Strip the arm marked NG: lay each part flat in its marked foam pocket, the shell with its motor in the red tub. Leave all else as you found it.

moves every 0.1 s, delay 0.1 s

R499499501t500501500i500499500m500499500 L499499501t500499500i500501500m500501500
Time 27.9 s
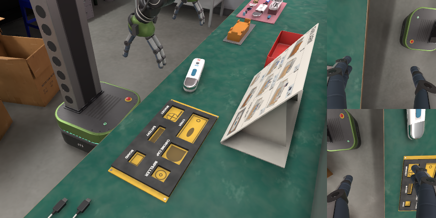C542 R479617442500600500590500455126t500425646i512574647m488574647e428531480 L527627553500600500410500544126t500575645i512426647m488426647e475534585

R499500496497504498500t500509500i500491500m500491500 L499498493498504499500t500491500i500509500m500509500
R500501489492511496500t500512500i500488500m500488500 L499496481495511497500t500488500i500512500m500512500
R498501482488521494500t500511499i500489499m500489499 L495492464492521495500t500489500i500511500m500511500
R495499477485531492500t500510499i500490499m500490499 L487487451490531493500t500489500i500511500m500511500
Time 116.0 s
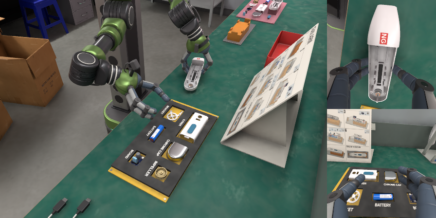C542 R493626389579539452454485412074t500454645i512544647m488545647e455596485 L531645470500600500596500471045t500530644i512468646m488467646e510585562

L502444503t500466486i500532490
L508439508m500532490
L517441516
L529454526501503500500
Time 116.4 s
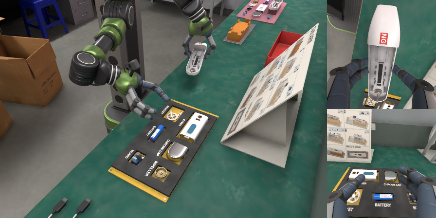C542 R493626389579539452454486412074t500454645i512544647m488545647e455596485 L533625472500600499596499471045t500530644i512467646m488467646e511585563

L540469535501505500500
L547484541501506500500
L550493543500506500500
L551498544500506500500
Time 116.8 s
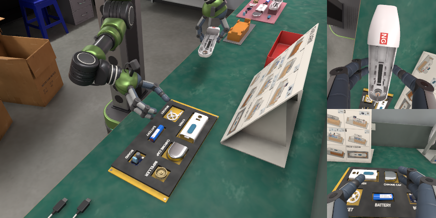C542 R493626389579539452454485412074t500454645i512544647m488545647e455596485 L549617485500600500594500465045t500530644i512467646m488467646e516590572

L551499544500506500500
L551499544500505500500
L551499543500505500500
L553500541500505499500t500467487i500531490
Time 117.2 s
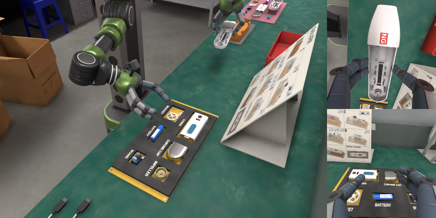C542 R493626389579539452454485412074t500454645i512544647m488545647e455596485 L567617500499600500591500459045t500530644i512467646m488467646e521594582

L555500538500506499500
L558499533500506499500
L560499527500506500500
L563499520
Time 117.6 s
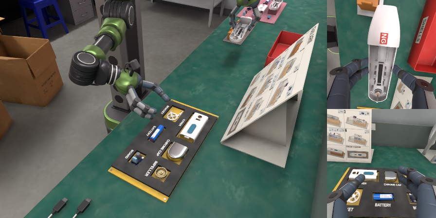C542 R493626389579539452454485412074t500454645i512544647m488545647e455596485 L587618511500600500588500452045t500530644i512468646m488468646e527594586

L565499513
L566499505
L566499498
L565499492
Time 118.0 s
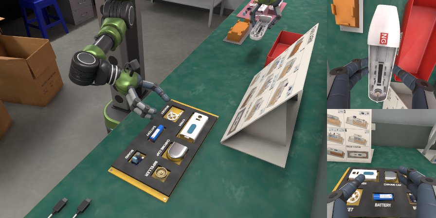C542 R493626389579539452454485412074t500454645i512544647m488545647e455596485 L611618513499600500587501451045t500530644i512468646m488468646e539589582

L564498487
L562498485
L558498485
L547498487
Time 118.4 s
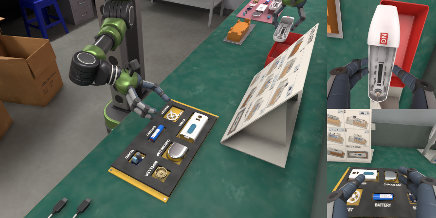C542 R493626389579539452454485412074t500454645i512544647m488545647e455596485 L633618508499600500587501451045t500530644i512468646m488468646e554577573

L535498491
L520498495
hold
L501499500
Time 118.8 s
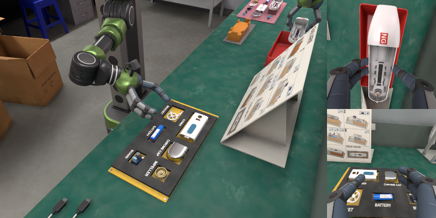C542 R493626389579539452454485412074t500454645i512544647m488545647e455596485 L643617505499600500587501451045t500530644i512468646m488468646e561570570

hold
L499499500500500499500
hold
hold
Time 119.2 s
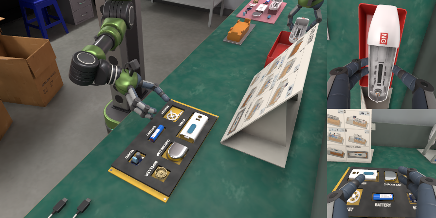C542 R493626389579539452454485412074t500454645i512544647m488545647e455596485 L642617505500600500587500451045t500530644i512468646m488468646e561570570

L495508503500501500500
L491518504
L489531505500502500500
L491540504
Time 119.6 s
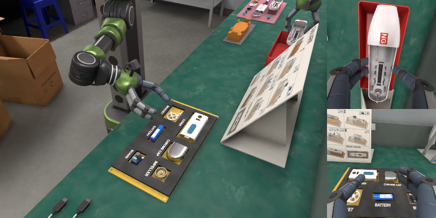C542 R493626389579539452454485412074t500454645i512544647m488545647e455596485 L640623506500600500587500450045t500530644i512468646m488468646e559572571

L495547503
L498550502
L499545501
L499538501
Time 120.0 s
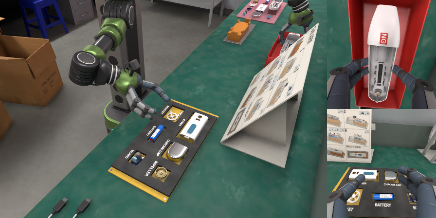C542 R493626389579539452454485412074t500454645i512544647m488545647e455596485 L639640506500600500586500449045t500530644i512468646m488468646e559573571

L499528501
L499520502
L499510501
L499504502
